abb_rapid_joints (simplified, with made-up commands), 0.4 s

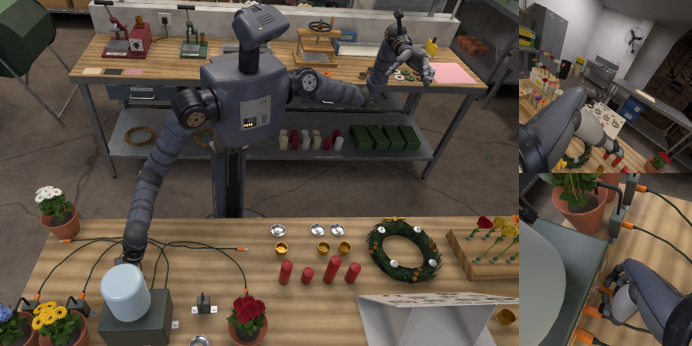R joints -8 30 30 102 19 -87 107, 415 -562 45, 58 21 -79, -35 -81 -47, 4, tips 14 33 107, 18 58 109, 6 45 62, -10 43 56, -22 41 51. L joints 29 66 45 119 94 -88 72, 385 381 606, 48 -78 -40, -88 -44 -20, 96, tips 15 12 123, 21 -106 124, 4 -106 125, -13 -107 122, -28 -104 102. Torso joints 796. Base. Camera 993 -514 1114, -60 38 -71, 48 88 7
T_ROB_R: MoveAbsJ [-8.0,30.2,29.6,101.6,18.7,-86.6,106.8], v10, fine, tool0;
T_ROB_R: g_MoveTo 3.7;
T_ROB_R: Set_thumb [14.4,33.1,107.0];
T_ROB_R: Set_index [18.1,58.4,109.3];
T_ROB_R: Set_middle [6.4,45.2,62.2];
T_ROB_R: Set_ring [-10.0,42.8,55.7];
T_ROB_R: Set_little [-21.8,41.4,51.1];
T_ROB_L: MoveAbsJ [29.4,65.8,44.8,118.5,94.2,-88.5,72.3], v10, fine, tool0;
T_ROB_L: g_MoveTo 96.0;
T_ROB_L: Set_thumb [15.0,12.0,123.1];
T_ROB_L: Set_index [21.1,-105.6,124.2];
T_ROB_L: Set_middle [4.0,-106.2,125.3];
T_ROB_L: Set_ring [-12.6,-106.9,121.5];
T_ROB_L: Set_little [-28.1,-104.4,102.2];
Set_torso [796.3];
Set_base [0.0,0.0,0.0];

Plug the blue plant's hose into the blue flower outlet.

T_ROB_R: MoveAbsJ [-5.0,30.7,27.6,99.6,17.8,-86.8,107.2], v30, fine, tool0;
T_ROB_R: g_MoveTo 0.0;
T_ROB_R: Set_thumb [19.8,59.6,89.6];
T_ROB_R: Set_index [24.1,31.6,86.5];
T_ROB_R: Set_middle [6.5,44.4,63.0];
T_ROB_R: Set_ring [-10.1,43.1,55.4];
T_ROB_R: Set_little [-21.2,40.6,51.5];
T_ROB_L: MoveAbsJ [29.3,65.8,44.3,118.2,93.9,-88.1,71.9], v10, fine, tool0;
